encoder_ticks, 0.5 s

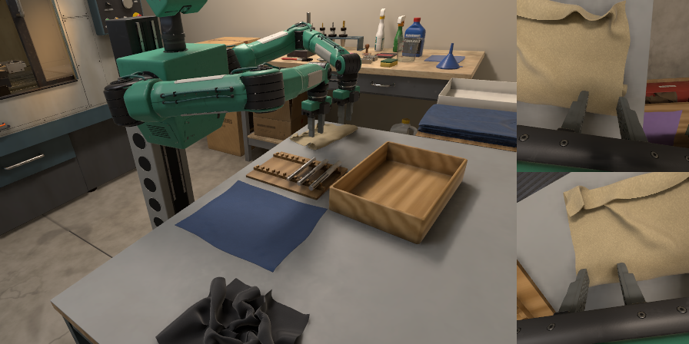R joints 96 -10 -96 83 -83 84 -68, 470 208 50, 0 -1 -100, 35 94 -1, 38. L joints 114 65 -119 111 97 -79 23, 528 369 51, 0 0 -100, 34 94 0, 38. Torso joints 497. Base. Camera 858 -877 514, -45 76 -48, 88 48 -6
3145,1933,955,2987,1106,3009,1278,38,3348,2782,691,3314,3149,1144,2315,38,497,0,0,2048

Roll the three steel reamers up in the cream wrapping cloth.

3130,1933,941,2987,1092,2995,1278,38,3325,2781,687,3311,3131,1167,2317,38,497,0,0,2048
